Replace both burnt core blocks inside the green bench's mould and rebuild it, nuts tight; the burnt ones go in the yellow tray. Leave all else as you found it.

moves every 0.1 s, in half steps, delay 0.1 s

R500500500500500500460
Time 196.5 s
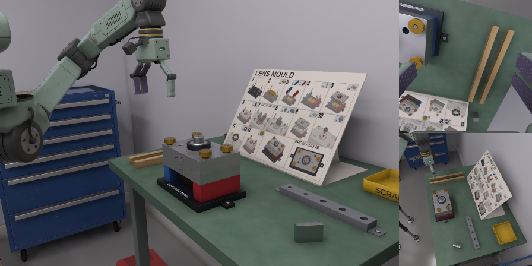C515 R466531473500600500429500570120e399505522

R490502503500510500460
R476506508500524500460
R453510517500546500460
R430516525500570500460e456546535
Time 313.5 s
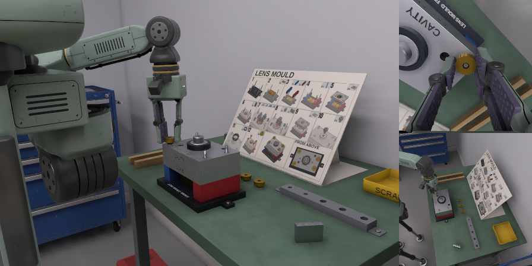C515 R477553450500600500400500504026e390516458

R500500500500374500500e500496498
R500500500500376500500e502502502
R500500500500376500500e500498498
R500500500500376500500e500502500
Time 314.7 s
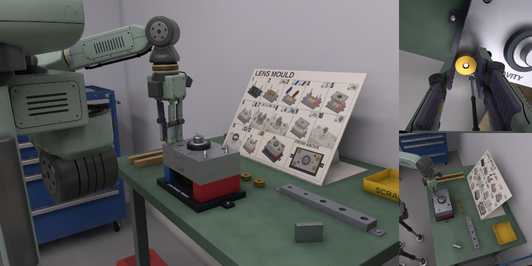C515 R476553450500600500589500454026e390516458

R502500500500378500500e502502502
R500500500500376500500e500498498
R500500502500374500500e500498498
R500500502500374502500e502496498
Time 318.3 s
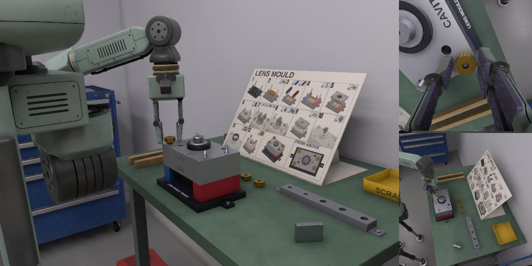C515 R477553450500600500401500516034e392521463

R500500500500616500489e498492494
R500500500500576500500e495490492
R500500500500528500500
hold
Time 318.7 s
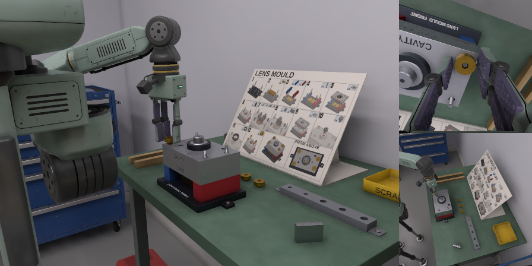C515 R477553450500600500424500565034e392520462

hold
hold
R500500500500492500494
R500500500500450500500
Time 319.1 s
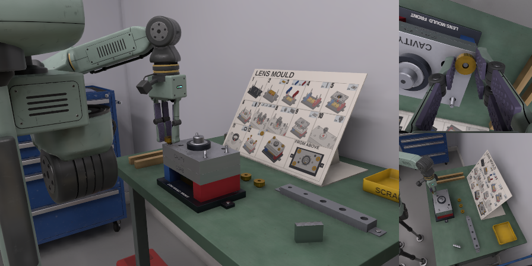C515 R477553450500600500423500564026e392520462

R500500500500404500500e486466471
R500500500500382500500e493482484
R500500500500376500500e500500500
R500500500500374500500e500500500
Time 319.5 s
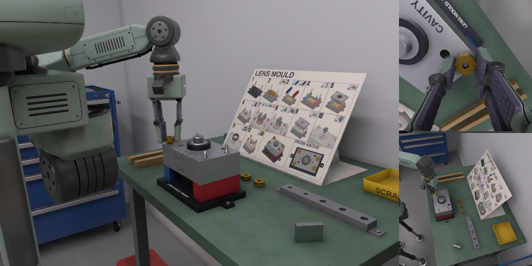C515 R477553450500600500400500494026e390516458

R500500500500372500500e500504502
R500500500500374500500e500498498
R500500500500376502500e500498500
R500500500500376502500e502496498
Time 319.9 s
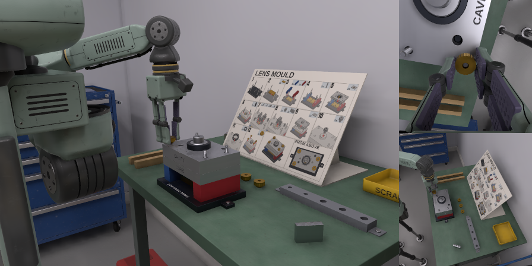C515 R477553450500600500443500418026e390515458

R500500500500374500500e502502502
R500500500500374500500e500500500
R500500500500374500500e502502502
R500500500502374500500e500498498
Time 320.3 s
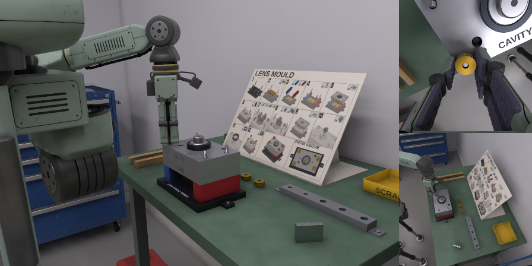C515 R477553450500600500530500405026e390515458

R500500500502376500500e500500500
R500500500500374500500e502500500
R500500502500376502500e502500502
R500500502500376502500e502500502
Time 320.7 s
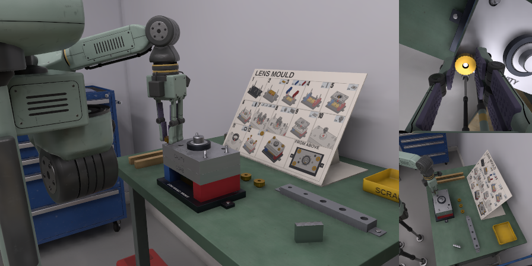C515 R477553450500600500593500464026e390515458

R500500502502376502500e502500502
R500500502502374502500e502498500
R500500502502376502500e500496500
R500500502500376500500e500500500
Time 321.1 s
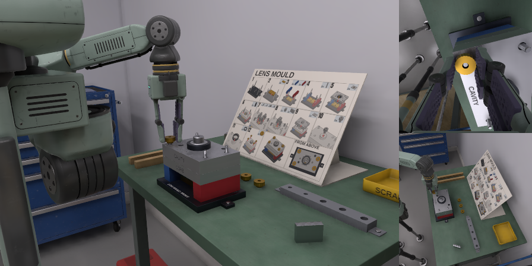C515 R477553450500600500586500551026e390515458

R500500502500384500500e500494496
R500500502500426502500
R500500500500470502500e500494496
R500500500500494500500
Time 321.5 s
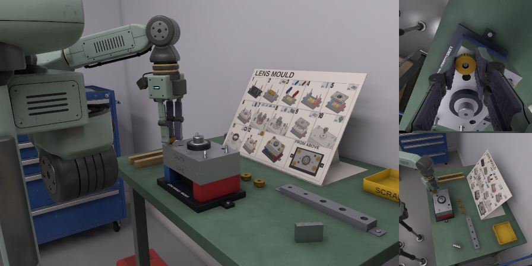C515 R477553450500600500546500589026e389514457

hold
hold
R500500502500500500510
R500500502500500500507
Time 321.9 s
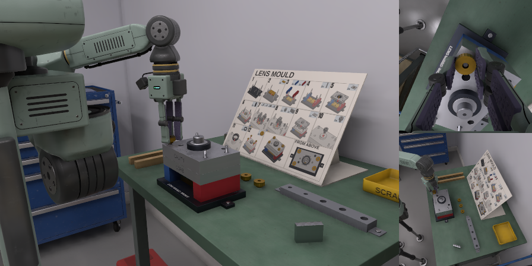C515 R477553450500600500546500589026e389514457

hold
hold
R498500498500508500500
R500500498500550500500e507518518
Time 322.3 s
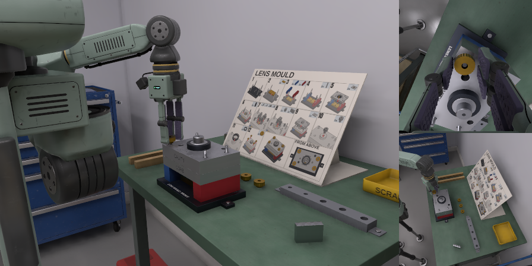C515 R477553450500600500548500588033e389515458

R500500500500596500500e514532529
R500500502500622500500e518538533
R500500500500626500500e511524519
R500500500500626500500e507510508
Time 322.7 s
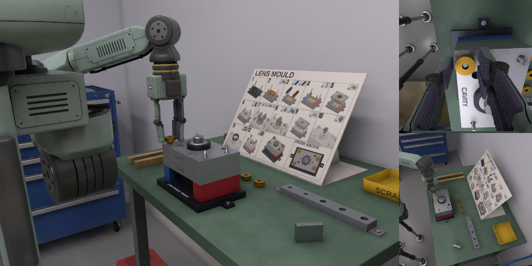C515 R477553450500600500595500530033e392521463

R500500500500626500500e500498498
R500500500500624500500e500500500
R500500500500626500500e500496498
R500500500500626500500e498494496
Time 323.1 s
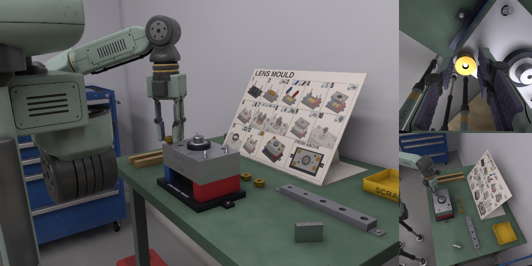C515 R477553450500600500583500444033e392521463

R500500500500626500500e498496498
R500500500500626500500e498498498
R500500500498626500500e500502502
R500500500498626500500e498500498
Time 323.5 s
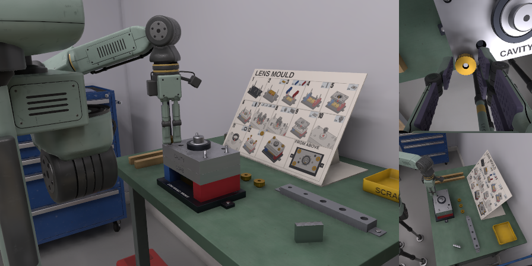C515 R477553450500600500508500400033e392521463

R500500500500626500500e500502502
R500500500500626500500e498500500
R500500500500624500500e500500500
R500502500500624500500e498500498
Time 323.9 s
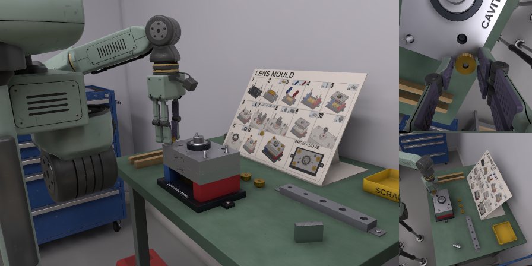C515 R477553450500600500427500432033e392521463

R500500500498626500500e500500500
R500500500498624500500e500496498
R500500500500624500500e500502502
R500500500500626500500e500500500
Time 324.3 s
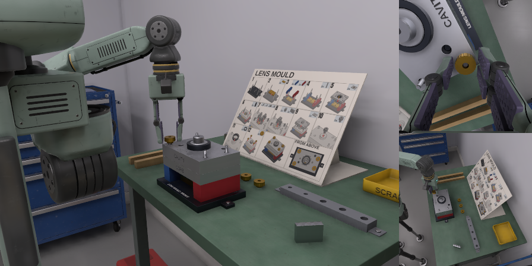C515 R477553450500600500401500515033e392521463

R500500500500618500490e502504504
R500500500500576500500e500502502
R500500500500530500500
hold
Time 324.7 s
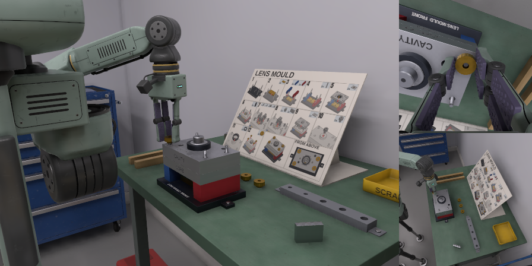C515 R477553450500600500425500566026e392521463

R498500500500500500494
hold
R498500500500490500500
R498500500500450500500
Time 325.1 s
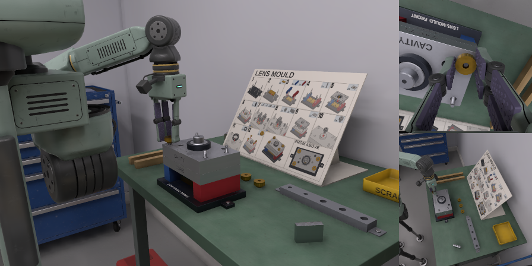C515 R477553450500600500423500564026e392521463

R498500500500404502500e483454463
R498498500500378502500e488468475
R498498500500372500500e495490490
R498498500500376500500e500498498
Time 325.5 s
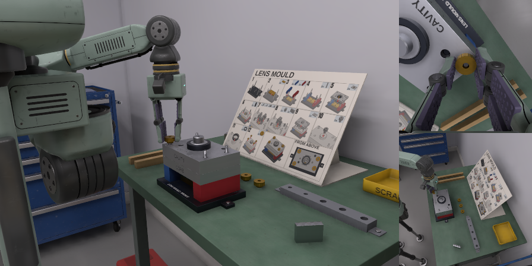C515 R477553450500600500400500493026e390516458

R500498500500374502500e502496500
R500498500500374502500e502500502
R500498500500374500500e502504504
R500498500500374500500e500500500
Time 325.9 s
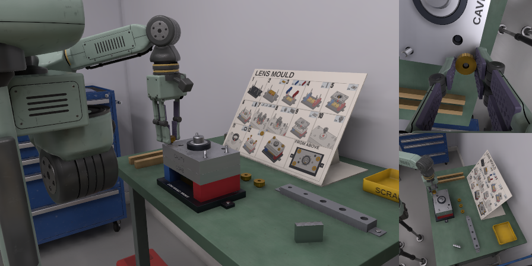C515 R477553450500600500443500418026e390516459

R500496500500374500500e500498500
R500496500500376500500e500496498
R500496500500374500500e500500500
R500496500502374500500e502502502
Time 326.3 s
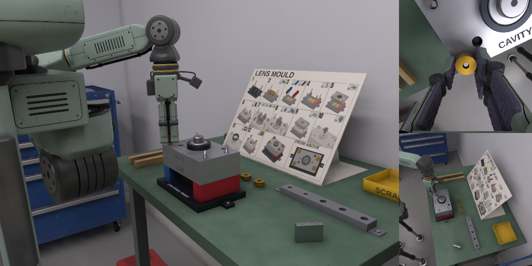C515 R476553450500600500529500404026e390515458

R500496500502374500500e502502502
R502496500500374500500e502496500
R502496500500374500500e502494498
R502496500502376500500e502498500
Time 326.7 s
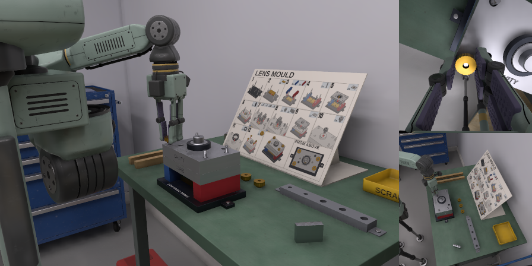C515 R476553450500600500593500463026e390515458

R500494500502374500500e502496498
R500494502500374500500e502498500
R500494502500376500500e504500502
R500494502500376502500e504498502
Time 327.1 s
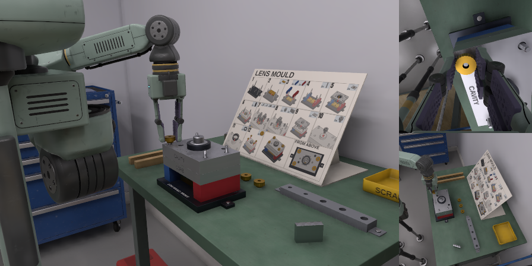C515 R477553450500600500586500550026e390516458

R500494502502384502500e502492498
R500494500502426502500e502492498
R500500500500470500500
R500500500500494500500
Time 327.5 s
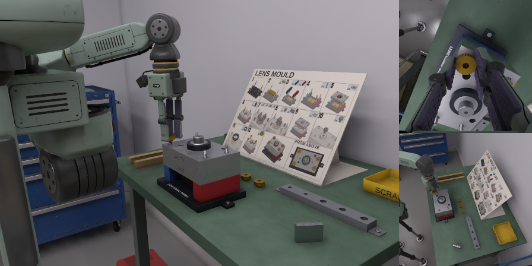C515 R477552450500600500547500589026e390515458

hold
hold
R500480500500510500500
R504462504500524500500
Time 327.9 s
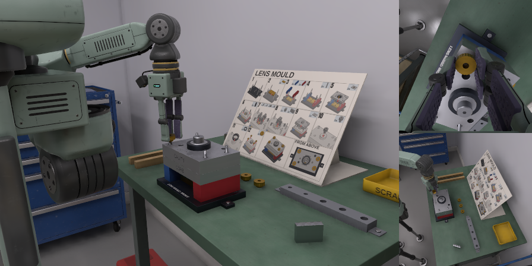C515 R477551450500600500548500588026e390515458

R521464517500558500500e534500524
R542478531500592500500e555512542
R557490542498608500500e568514547
R564498548500610500500e572516547
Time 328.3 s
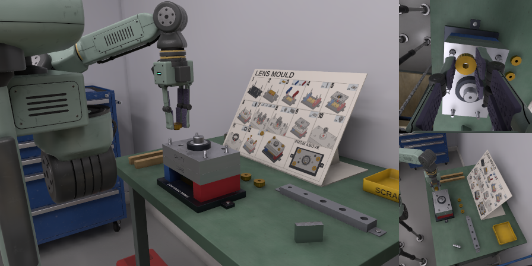C515 R484545455500600499588501548026e400516466

R566500549502614500500e567508537
R568500549502614498500e562498526
R566502549502612498500e560502522
R564504548502614498500e557502518
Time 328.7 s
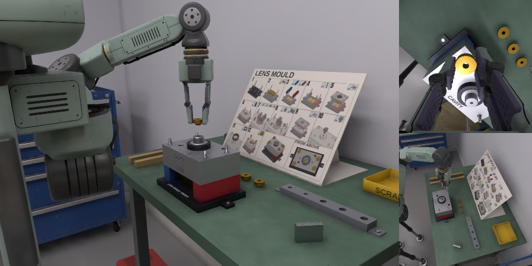C515 R498545466499600499595500468026e415517472

R555514542500612498500e549510518
R549524537500614498500e539510515
R536540527502614498500e521508509
R526554520502612498500e509516507
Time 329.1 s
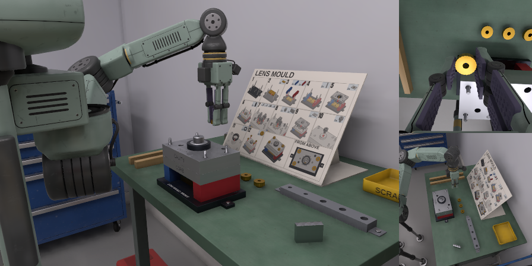C515 R508550473499600499542500409026e423519475

R515566511500614498500e499528510
R508576505500614498500e495538512
R502580504500614498500e489538511
R502580502500610500500e491538511
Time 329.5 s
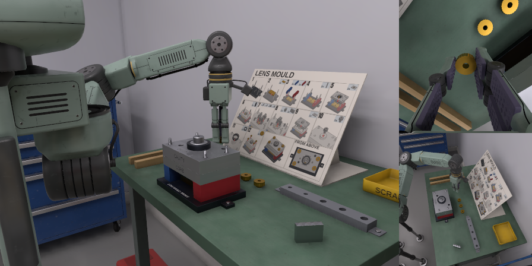C515 R511565475500600500462500408026e423526478

R502574502500600500500e488522505
R502566500500584500500e492522505
R500548500500550500500
R500534500500522500500
